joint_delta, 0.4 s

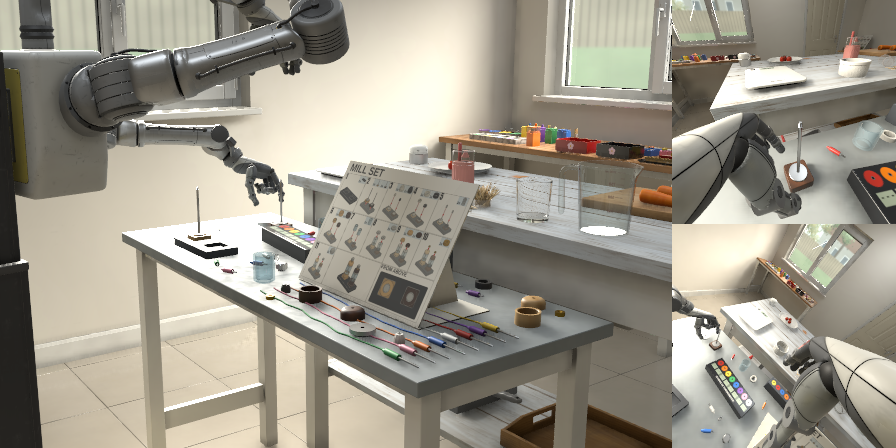R joints 92 62 -45 109 -101 103 -117, 543 -146 475, 0 0 -100, 100 0 0, 104, tips 9 -10 133, 25 112 135, 7 113 135, -11 113 131. L joints 58 40 -54 65 87 -42 21, 820 175 90, -11 -51 -85, -98 22 0, 42, tips 12 -11 134, 17 -91 136, 7 -47 80, -11 -43 71. Torso joints 724. Base. Camera -746 -1567 529, 71 67 -22, 68 -73 0

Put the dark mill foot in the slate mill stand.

R500500501501501500500500 L515445504408510505451499t500500500i500500500m500500500r500500500 B500500500
